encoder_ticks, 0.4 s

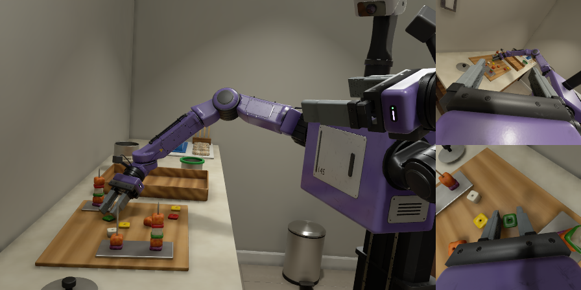R joints 110 43 22 70 38 -37 85, 669 -332 42, 55 54 -64, 70 -71 0, 35. L joints 152 104 64 104 131 91 -57, 401 359 459, 34 -94 -9, -88 -35 33, 94. Torso joints 760. Base. Camera 711 815 481, -30 -94 -19, -95 29 8
3305,2532,2300,2847,2482,1622,3013,35,3777,3231,2777,3233,3534,3082,1394,94,760,0,0,2048

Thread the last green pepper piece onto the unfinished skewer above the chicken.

3282,2533,2312,2836,2488,1623,2999,28,3777,3230,2776,3233,3535,3081,1394,94,760,0,0,2048
